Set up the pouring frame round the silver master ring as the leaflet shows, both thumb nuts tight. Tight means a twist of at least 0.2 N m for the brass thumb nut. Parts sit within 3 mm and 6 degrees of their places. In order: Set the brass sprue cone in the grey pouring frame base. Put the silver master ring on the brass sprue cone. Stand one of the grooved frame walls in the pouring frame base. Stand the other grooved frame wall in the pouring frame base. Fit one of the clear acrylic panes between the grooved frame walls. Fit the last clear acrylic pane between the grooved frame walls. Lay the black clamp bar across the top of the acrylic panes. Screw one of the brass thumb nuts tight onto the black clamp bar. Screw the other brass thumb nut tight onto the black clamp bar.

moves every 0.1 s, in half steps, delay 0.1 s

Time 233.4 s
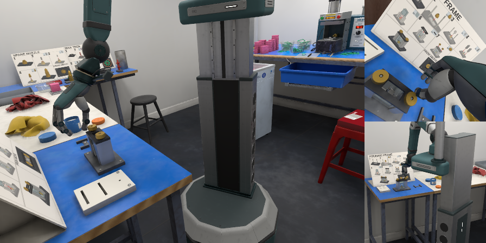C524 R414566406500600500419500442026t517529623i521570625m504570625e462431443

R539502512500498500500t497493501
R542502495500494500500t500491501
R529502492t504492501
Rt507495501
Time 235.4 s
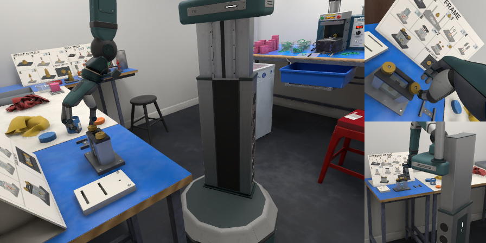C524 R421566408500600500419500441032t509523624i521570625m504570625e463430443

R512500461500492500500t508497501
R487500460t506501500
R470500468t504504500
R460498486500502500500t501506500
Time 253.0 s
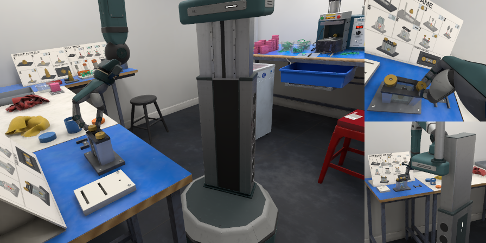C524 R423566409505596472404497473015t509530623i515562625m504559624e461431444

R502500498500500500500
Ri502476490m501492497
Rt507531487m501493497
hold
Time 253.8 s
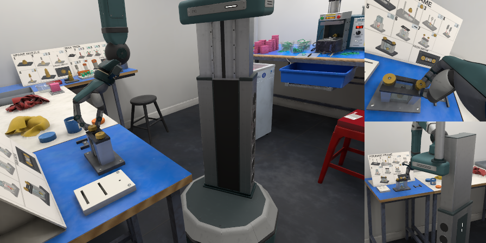C524 R423567410505596472404497473012t509532623i517563625m504556624e461431444

Rt500499500i499501500m500501500
Rt500497500i497503500m500503500
R501498494t501496500i498504499m500505500
Rt503492501i500507499m500513501
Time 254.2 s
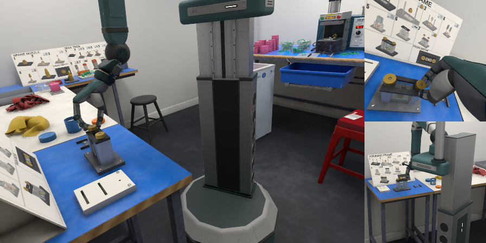C524 R423567409505596472404498474017t508530623i517566626m503557623e461431444

Rt505493502i501507500m500515502
Rt506495501i503502500m501510501
Rt504499501i504499501m501502501
R500500500502498500500t502501500i503498500
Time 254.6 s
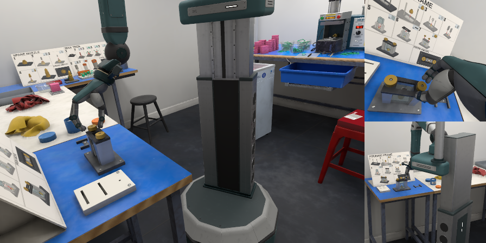C524 R423566408505596472404497473034t514522624i519572625m504572625e461431444

R502502498504494501500
R501500496513482505500
R501500496523470509500
R503498493532452517500
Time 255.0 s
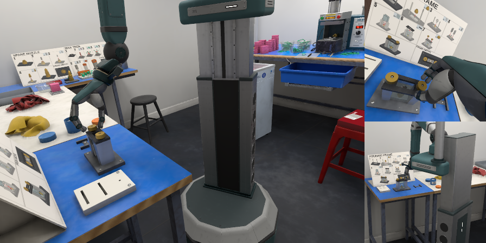C524 R423567408505598479406497465032t515523624i521570625m504570625e462431444

R504498491540438524500
R507500492542430532500
R509502494539430537500
R511502495533436538500
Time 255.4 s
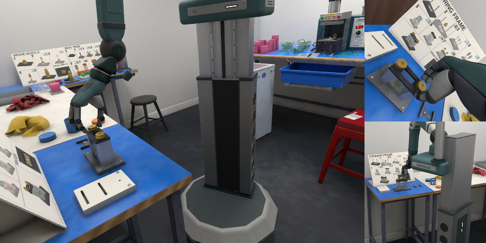C524 R424567408485598508436496423032t515523624i521570625m504570625e464430441

R511502495526446535500
R508502498516466525500
hold
hold
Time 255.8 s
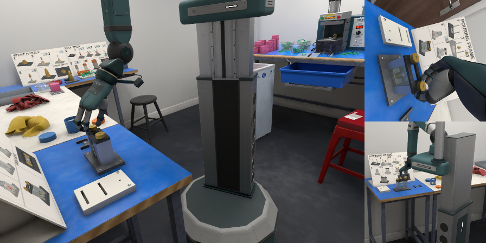C524 R424567408464592514459498409032t515523624i521570625m504570625e465431439

R500500500500500500500
hold
Rt500504500i500495500m500495500
hold
Rt500504500i500495500m500495500
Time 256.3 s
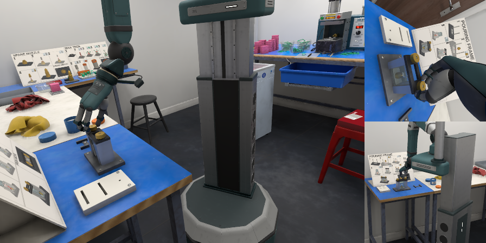C524 R424567408464592514459498409028t515525624i521568625m504568625e465431439

Rt500504500i500495500m500495500
Rt500499500i500495500m500495500
Ri500495500m500495500
Rt501511497i500494498m500497498
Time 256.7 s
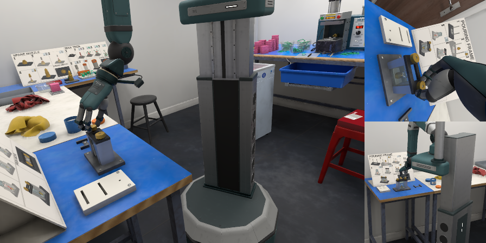C524 R424567408464592514459497409022t515526625i521563626m504563626e465431439

Rt502525492i500486494m500494496
Rt504536486i499479491m500490495
Rt503535485i499479491m500489495
R498500500497504497500i498478491m501488495
R496500501493516487500
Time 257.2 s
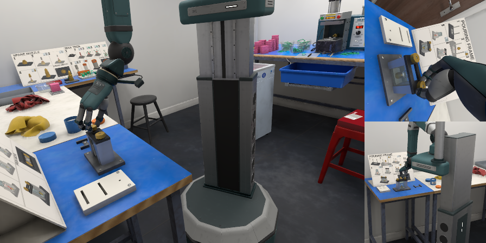C524 R425567408464592514459498409017t516530624i522562625m503562625e465431439

R494500499489526480500t503533486
R492498502487530478500
R491498504486530481500
R491498504486532481500
